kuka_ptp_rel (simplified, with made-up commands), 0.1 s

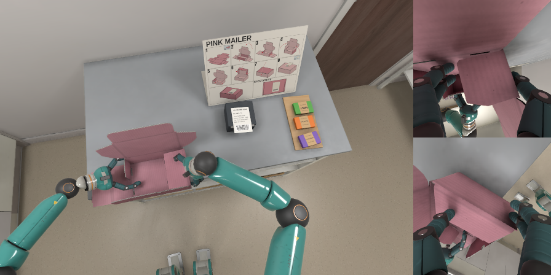R joints 71 50 -52 96 -98 80 23, 514 -113 940, 13 30 -94, -82 -50 -28, 97, tips 0 -58 146, 12 57 148, -12 57 148. L joints 66 56 -70 79 -40 38 -3, 561 103 899, 22 -83 -52, 96 10 24, 95, tips 0 56 145, 12 -56 147, -12 -55 147. Torso joints 482. Base. Camera 341 -154 1852, 30 -7 -95, -18 -98 1

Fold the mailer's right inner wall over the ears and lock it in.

R: PTP_REL {A1 0.24, A2 -0.03, A3 -0.23, A4 0.07, A5 -0.48, A6 -0.03, A7 -0.81}
R: GRIP(54.3)
R: SET_thumb({thumb_x 0.0, thumb_y 5.7, thumb_z -1.2})
R: SET_index({index_x 0.0, index_y -5.7, index_z 0.0})
R: SET_middle({middle_x 0.0, middle_y -4.4, middle_z -0.1})
L: PTP_REL {A1 -0.01, A2 -0.03, A3 0.02, A4 -0.09, A5 0.02, A6 0.06, A7 -0.04}
L: GRIP(96.5)
